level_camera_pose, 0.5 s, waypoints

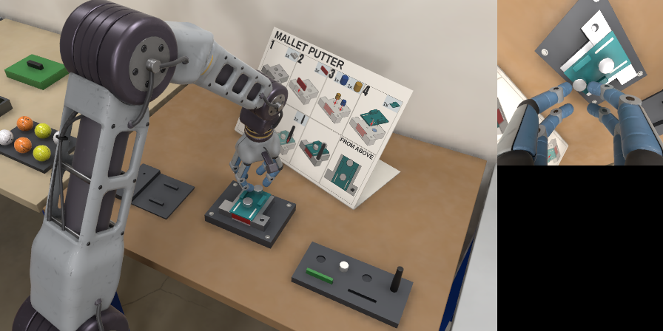R 7 765 810, -5 99 13, -93 0 -37, 21, tips 19 -19 147, 18 19 147, -18 18 146, -18 -18 146. Base. Camera 842, -1 67 74, 100 1 0
R502691453495599513407500463021t500500500i500500500m500500500r500500500 B500500500

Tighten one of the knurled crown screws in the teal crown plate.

R501692452492599512416500445021m500499500r500499500
